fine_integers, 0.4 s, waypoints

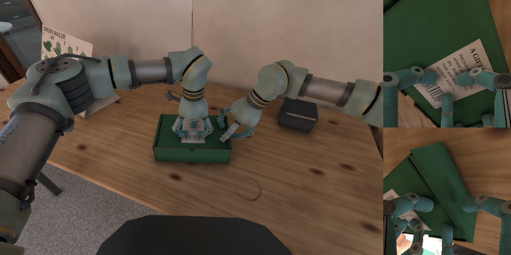R 532 -99 71, 1 43 -90, -86 -46 -23, 46, tips 0 -31 132, 27 16 132, -27 16 133. L 534 11 75, 1 0 -100, 100 0 1, 32, tips 0 23 132, 23 -11 133, -20 -11 132. Base. Head 2 45. Camera 106 2 522, 71 2 -70, 3 -100 0
53248,-9879,7084,-23728,13566,3006,4623,0,-3065,13217,2688,1584,13232,-2729,1572,13291,53394,1060,7541,22179,22140,49,3177,0,2327,13222,2297,-1116,13270,-1984,-1135,13240,0,0,0,327,7777

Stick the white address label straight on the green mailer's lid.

53109,-9900,6234,-23842,13704,3120,4913,0,-3467,13620,2708,1517,13259,-2734,1649,13310,50321,1025,7081,22212,22187,-47,3383,0,2268,13272,2300,-1567,13563,-2011,-1142,13254,4,7,-3,315,7774
